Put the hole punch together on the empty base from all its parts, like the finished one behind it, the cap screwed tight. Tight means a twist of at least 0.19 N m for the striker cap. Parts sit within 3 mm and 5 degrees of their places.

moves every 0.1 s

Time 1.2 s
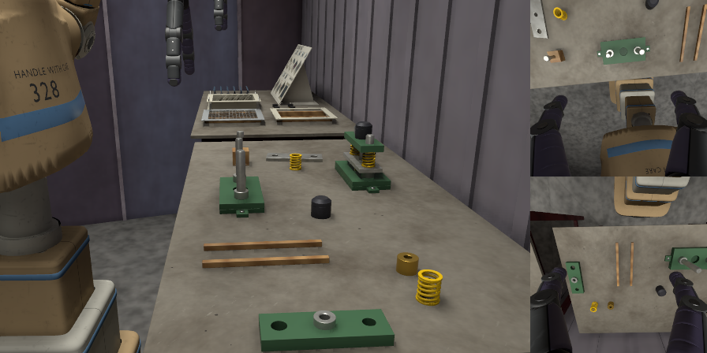C517 R473512421501600500498500600126t500426646i500574647e432444384 L479497505500600499503499400126t500575646i500426647e421438526

R498499501 L498499501
R493499500
R486499500e492496494
R474498500e482491488
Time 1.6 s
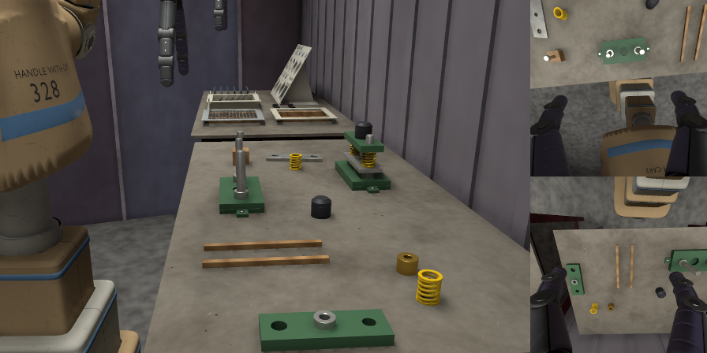C517 R470512421501600500498500600126t500426646i500574647e431444383 L479497505500600499502499400126t500575646i500426647e421438526

R461498500e473489484
R460498500e475491484
R471499501
R484499501
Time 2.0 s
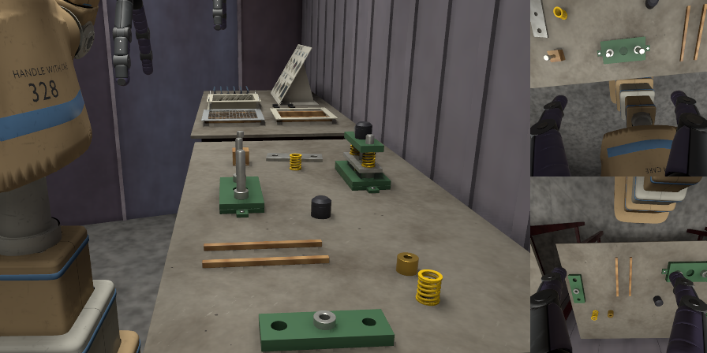C517 R456512421501600500498500600126t500426646i500574647e421440377 L479497505500600499503499400126t500575646i500426647e421438526

hold
R498499501
hold
hold
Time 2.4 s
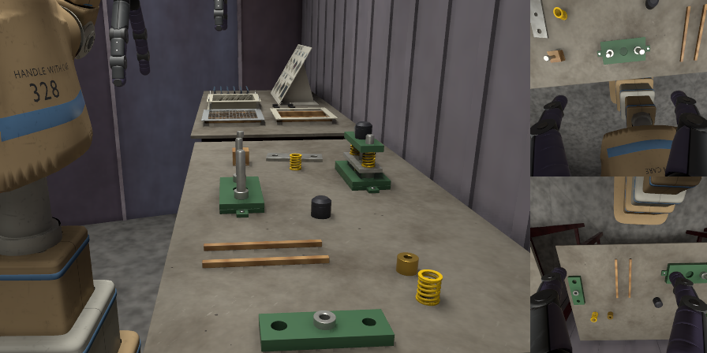C517 R456512421501600500498500600126t500426646i500574647e421440376 L479497505500600499502499400126t500575646i500426647e421438526

hold
hold
R498498502
hold
hold
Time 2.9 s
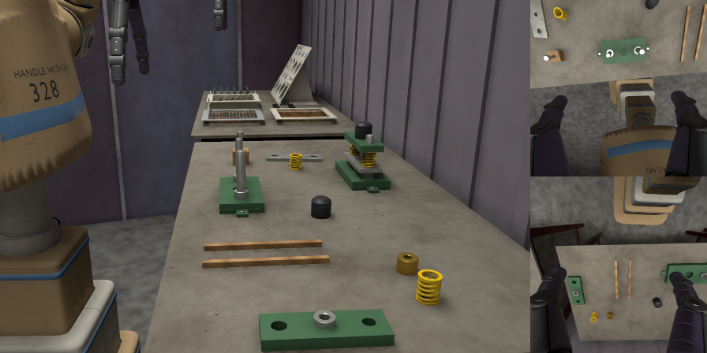C517 R455512422500600500498500600126t500426646i500574647e421440376 L479497505500600499503499400126t500575646i500426647e421438526

R498498501
hold
hold
B505502502
B513506504
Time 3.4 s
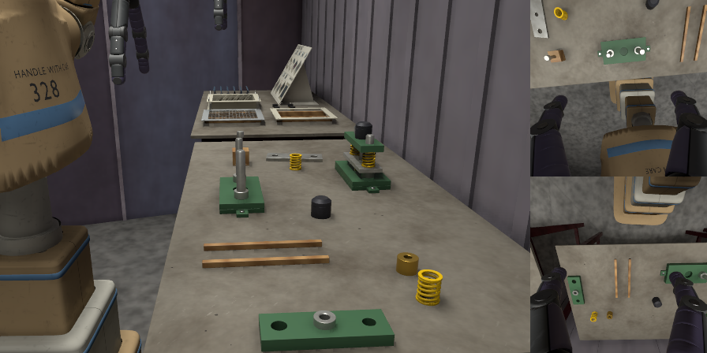C517 R456512422501600500497500600126t500426646i500574647e422440376 L480497505500600499503499400126t500575646i500426647e421438527

L501500502 B522511507
B529514510
B537517513
B541520514
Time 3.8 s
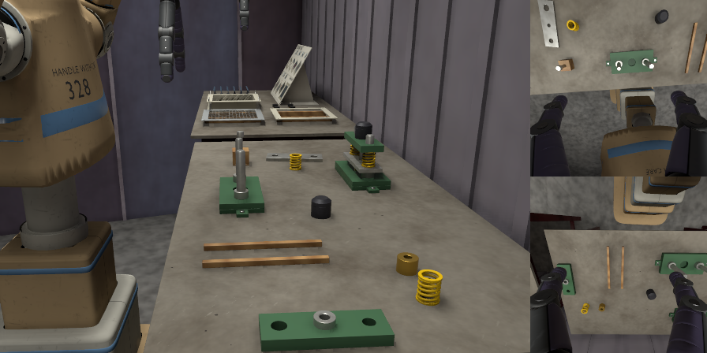C517 R471512431501600500494500600126t500426646i500574647e436440384 L492497515500600499506499400126t500575646i500426647e431439533

B543521515
B542520515
B540519514
B536517512
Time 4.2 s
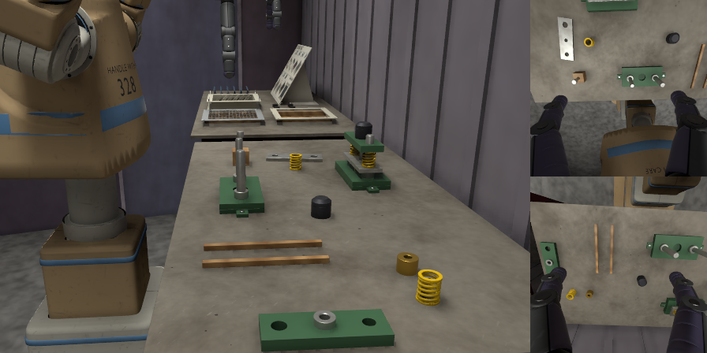C517 R489512444500600500490500600126t500426646i500574647e456440394 L507497528500600499510499400126t500575646i500426647e445438544

B529514510
B521510507
B511505504
hold
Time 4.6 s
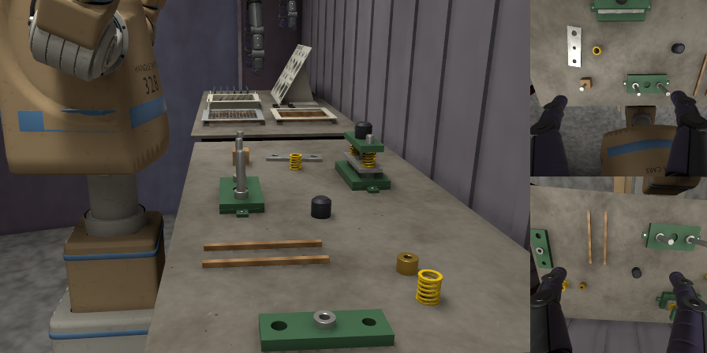C517 R497512450500600500489500599126t500426646i500574647e466440400 L513497535500600499512499401126t500575646i500426647e452438550

hold
hold
hold
hold
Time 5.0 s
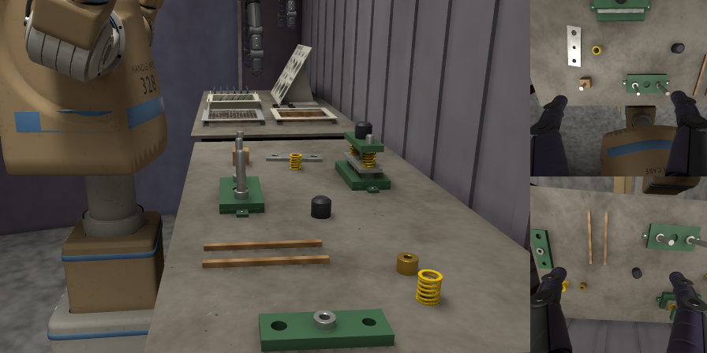C517 R497512449500600500489500599126t500426646i500574647e467440400 L513497534500600499512499401126t500575646i500426647e453438550

hold
hold
R499499500t500501500i500499500 L498499501t500499500i500501500
R502502498500499500500t500512500i500488500 L499503504t500488500i500512500
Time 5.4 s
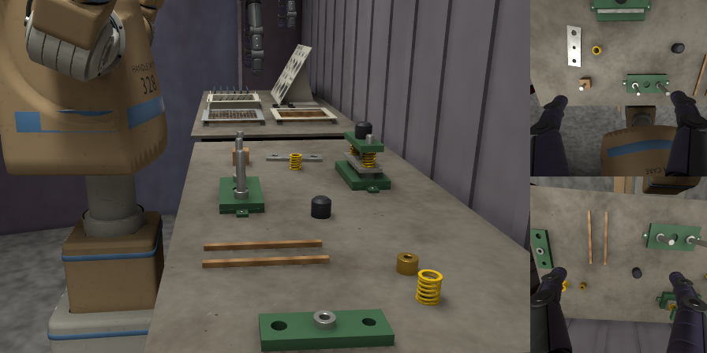C517 R497512449501600500489500599126t500427646i500573647e467440400 L513497534500600499512499401126t500574646i500427647e453438550

R508505496500497500500 L500508509500501500500i500512500
R517511491500495500500t500511499i500489499 L502515516500502500500t500489500i500511500
R525516486500493500500t500507499i500490499 L503522523500503500500t500493500i500511500
R531520483500491500500t500506500i500489500 L503527529500503500500t500494500i500511500e514507532
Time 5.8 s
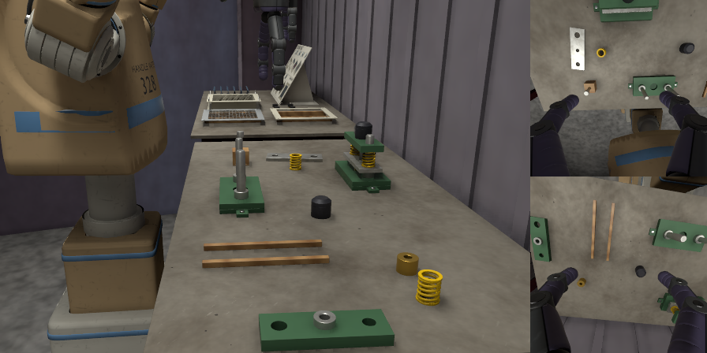C517 R505518444500600501480499598099t500441646i500557646e470443399 L515505541499600499508499400099t500559647i500443647e455439557

R533521482500490499500t500505500i500488500 L502529532500504499500t500495500i500511500e518511537
R535521482499489499500t500506500i500488500 L502530533500504499500t500495500i500504500
R537521481499489499500t500507500i500488500 L502532534500504500500t500493500i500504500e514515535
R537521481499489499500t500508500i500488500 L502532534500504500500t500499500i500504500e515518533
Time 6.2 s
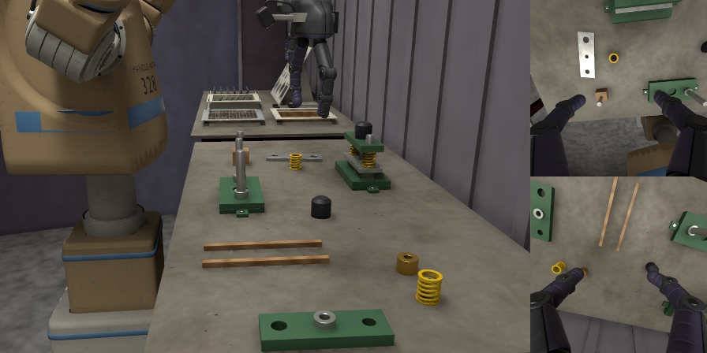C517 R520527436499600500466499594077t500449646i500543647e477447400 L517518555500600499503499400085t500552646i500450647e461443572

R536521480500490498500t500508500i500495500 L503532532501503500500t500490500i500523498
R536522479500490498500t500508500i500495500e521519503 L503532531501503499500t500498500i500501500
R535522479500489499500t500508500 L503531530500504499500i500500499e511520527
R535523480500489499500t500508500e524523508 L502532530500504500500t500501499i500489500
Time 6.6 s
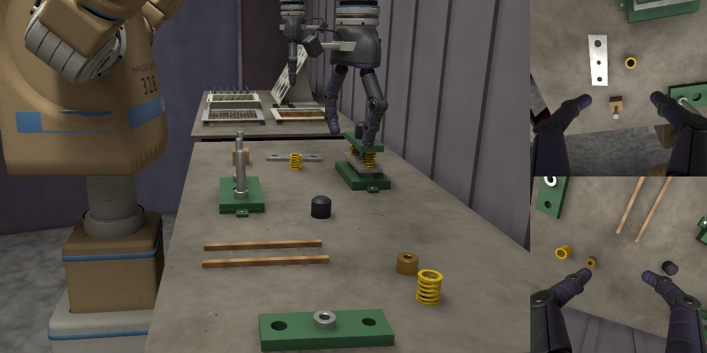C517 R535536427499600501452499588061t500459646i500537647e485454401 L519532567500600499498499400075t500549647i500457646e465451585

R535524482500489498500t500502500i500492499 L501534529500504500500i500494500e510524525
R533528484499490498500t500511498i500479495e525530510 L500535525500503499500
R531533486499490499500t500505499i500494499 L500537522500502499500e510526521
R526538488500492499500t500501500i500507501e524537510 L500539517e512530518
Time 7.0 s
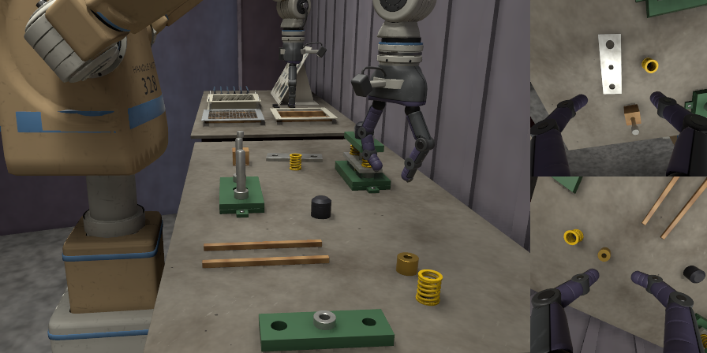C517 R549549421499600500440499580041t500467645i500525644e495465405 L520547578500600499494499400079t500548646i500452647e468460595

R521539491500493499500t500496501 L500540514501501500500
R515536493500495499500e516534505 L500536510
R510530494500496498500 L500530508500501499500e510526509
R506522495 L500522505
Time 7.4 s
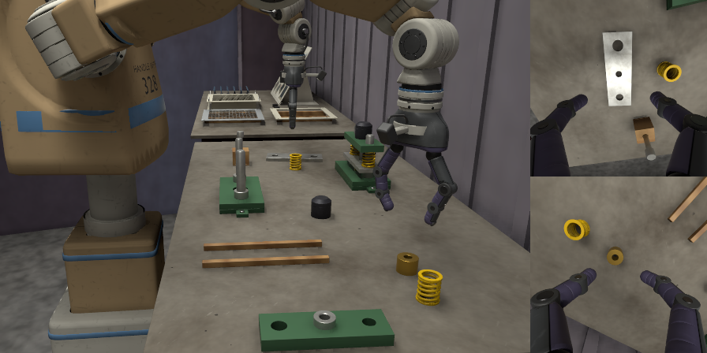C517 R555564418500600501435500576055t500464646i500536646e501478406 L520562582500600499492499400079t500548646i500452647e472470600

R503514497500498499500e506517504 L499514503
R500505499 L499504501
R498502500
hold
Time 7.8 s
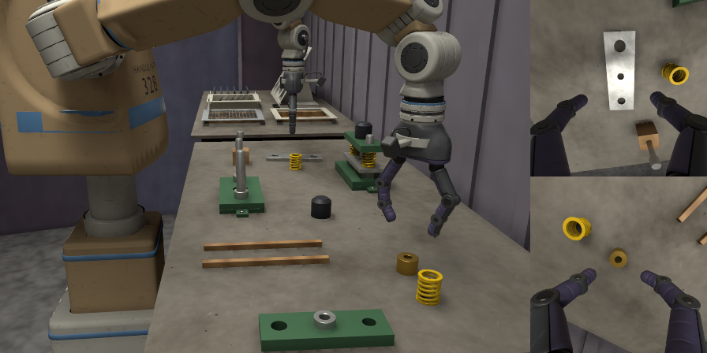C517 R556566417500600501434500575055t500464646i500536646e502482406 L520564582500600499492499400079t500548646i500452647e472474602

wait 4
L498498499
hold
L498498500
hold
hold
R498501499
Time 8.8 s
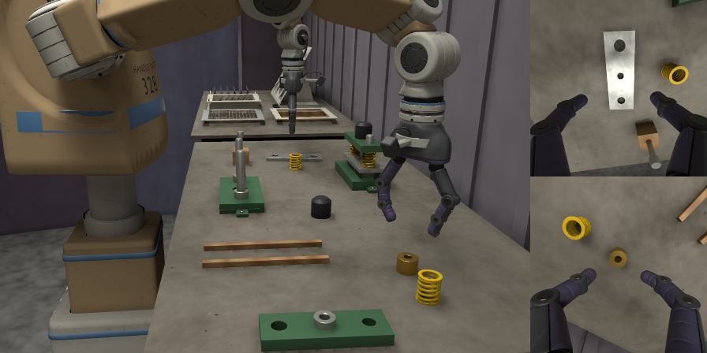C517 R556566418500600501434500575055t500464646i500536646e502482406 L520564582500600499492499400079t500548646i500452647e472474602

R498505500
R498511500
R498517500
R498521499
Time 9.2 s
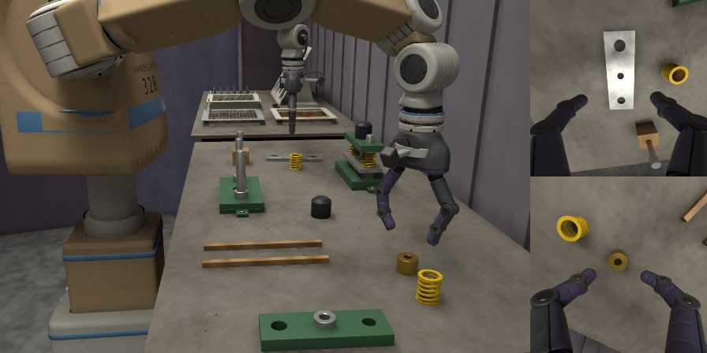C517 R556571418500600501434500575055t500464646i500536646e503484406 L520564582500600499492499400079t500548646i500452647e472474602

R499522500e505521503
R498520500
R498517500
R498511499
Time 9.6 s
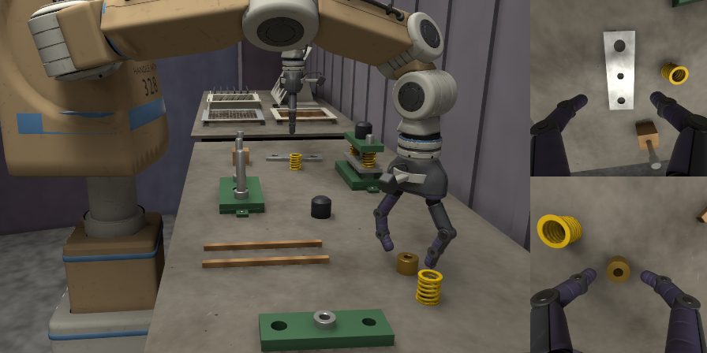C517 R556580417500600501434500575055t500464646i500536646e504491406 L520564582500600499492499400079t500548646i500452647e472474602

R498506499
R497502500
hold
hold
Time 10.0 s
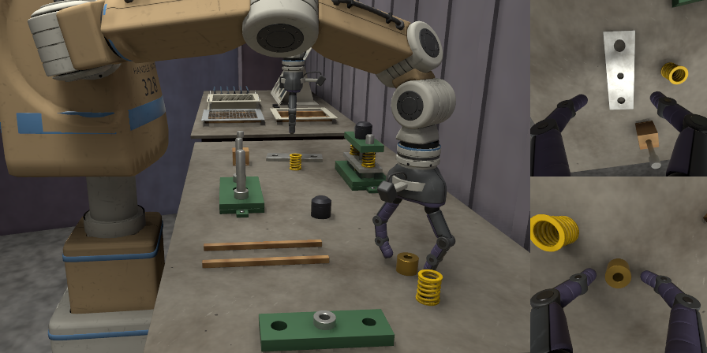C517 R556582417500600501434500575055t500464646i500536646e504492406 L520564582500600499492499400079t500548646i500452647e472474602

hold
hold
R498498499
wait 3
R498499499t500505500i500495500
hold
Rt500505500
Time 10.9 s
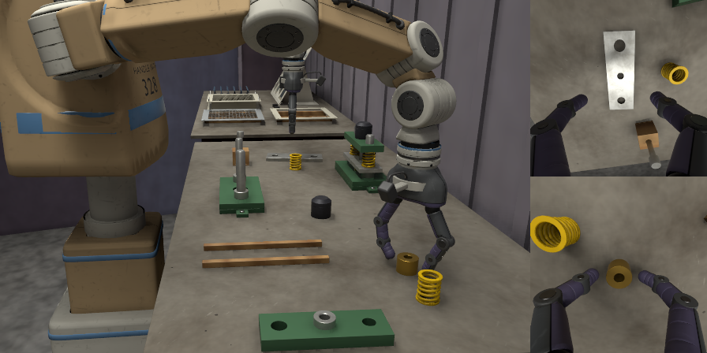C517 R556582417500600501434500575048t500468646i500532646e504492405 L520564582500600499492499400079t500548646i500452647e472474602

Rt500505500i500495500
Rt500505500i500495500
Rt500505500i500495500
Rt500505500i500495500
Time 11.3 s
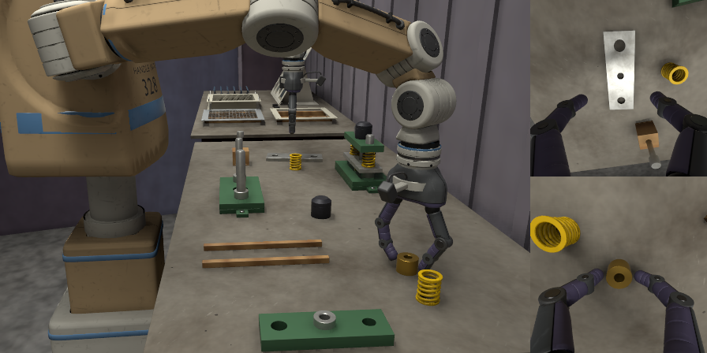C517 R556582417500600501434500575037t500474646i500527646e504492405 L520564582500600499492499400079t500548646i500452647e472474602

R498498500t500505500i500495500
Rt500504500i500496500
Rt500504500i500496500
Rt500502500i500495500
Rt500503499i500495499
Rt500510497i500485495
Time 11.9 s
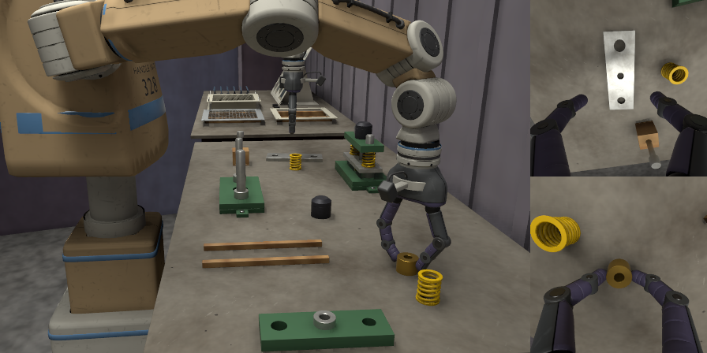C517 R556582417500600501434500575028t500478646i500522647e504492405 L520564582500600499492499400079t500548646i500452647e472474602

Rt500518493i500475489
Rt500519492i500473488
Rt500520492i500472488
hold
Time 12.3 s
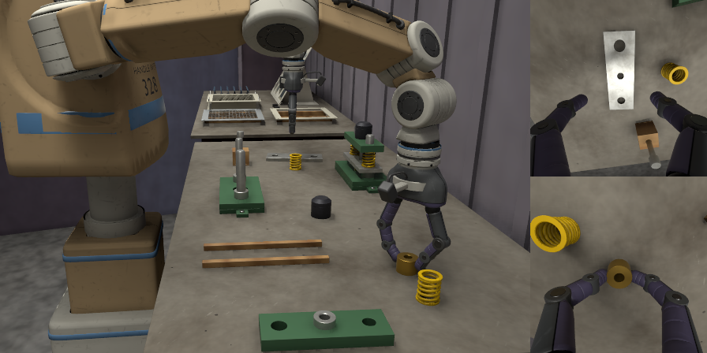C517 R556582417500600501434500575024t500480645i500521646e504492405 L520564582500600499492499400079t500548646i500452647e472474602

hold
R497493500
R497486501
R496476501
R495467502
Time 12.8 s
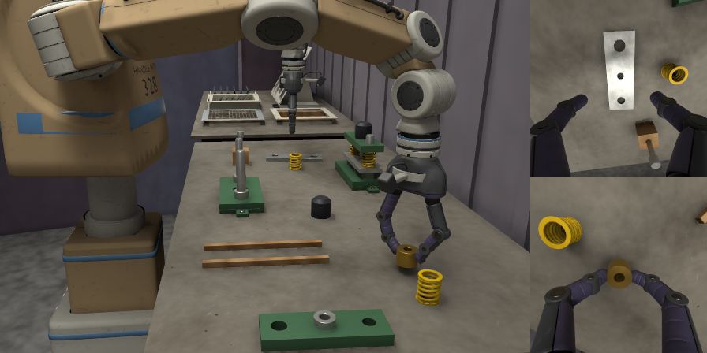C517 R556577417501600501434500575024t500480645i500521646e504489405 L520564582500600499492499400079t500548646i500452647e472474602

R493458504
R490457508
R484459515
R478466522499499500500e493476501
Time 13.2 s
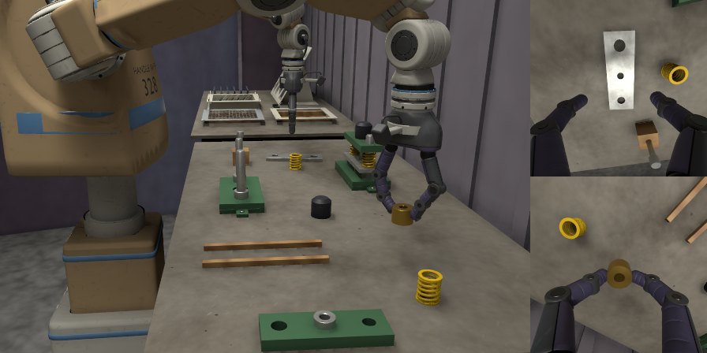C517 R553561421501600501434500575024t500480645i500521646e501479403 L520564582500600499492499400079t500548646i500452647e472474602

R473476527500498500500
R470485530500498501500e493481502
R469490532500498501500
R468489534500498501500e495486509
